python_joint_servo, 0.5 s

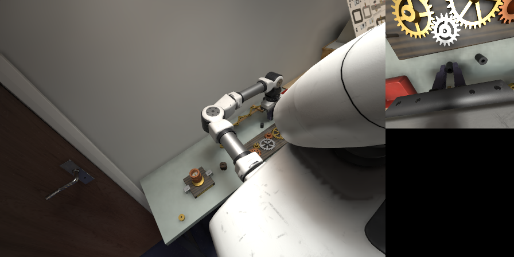R joints 4 98 95 91 81 85 88, 598 -422 27, -1 0 -100, 4 100 0, 17. Torso joints 507. Base. Camera 148 202 746, 68 -26 -68, -56 -79 -26
arm.servo_j([0.074, 1.718, 1.656, 1.589, 1.419, 1.482, 1.533])
arm.gripper.move(0.017)
torso.move(0.507)
base.move(0.000, 0.000, 0.000)

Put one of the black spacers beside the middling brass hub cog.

arm.servo_j([0.156, 1.816, 1.568, 1.544, 1.321, 1.584, 1.489])
arm.gripper.move(0.000)
